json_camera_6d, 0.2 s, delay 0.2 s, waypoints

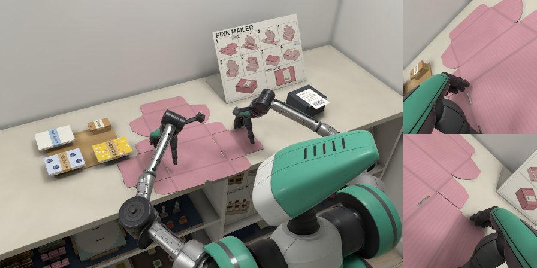R 165 -4 1622, 4 82 57, -44 -50 75, 96, tips 15 -12 123, 21 106 124, 4 103 126, -13 107 122, -28 104 102. L -116 66 1502, 1 83 55, 43 50 -75, 96, tips 15 12 123, 21 -106 124, 4 -105 126, -13 -107 122, -28 -104 102. Base. Camera 1890, 2 -75 -66
{"right": {"position": [0.165, -0.004, 1.622], "rotation": [-0.899, 0.276, -0.339, -0.436, -0.502, 0.747], "gripper": 0.096, "thumb": [0.015, -0.012, 0.123], "index": [0.021, 0.106, 0.124], "middle": [0.004, 0.103, 0.126], "ring": [-0.013, 0.107, 0.122], "little": [-0.028, 0.104, 0.102]}, "left": {"position": [-0.116, 0.066, 1.502], "rotation": [0.901, -0.248, 0.357, 0.434, 0.495, -0.752], "gripper": 0.096, "thumb": [0.015, 0.012, 0.123], "index": [0.021, -0.106, 0.124], "middle": [0.004, -0.105, 0.126], "ring": [-0.013, -0.107, 0.122], "little": [-0.028, -0.104, 0.102]}, "base": [0.000, 0.000, 0.000]}

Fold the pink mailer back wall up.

{"right": {"position": [0.164, -0.005, 1.625], "rotation": [-0.894, 0.285, -0.346, -0.446, -0.494, 0.747], "gripper": 0.096, "thumb": [0.015, -0.012, 0.123], "index": [0.021, 0.106, 0.124], "middle": [0.003, 0.103, 0.126], "ring": [-0.013, 0.107, 0.122], "little": [-0.028, 0.104, 0.102]}, "left": {"position": [-0.153, 0.044, 1.519], "rotation": [0.905, -0.150, 0.398, 0.414, 0.524, -0.744], "gripper": 0.096, "thumb": [0.015, 0.012, 0.123], "index": [0.021, -0.106, 0.124], "middle": [0.005, -0.105, 0.126], "ring": [-0.013, -0.107, 0.122], "little": [-0.028, -0.104, 0.102]}, "base": [0.000, 0.000, 0.000]}
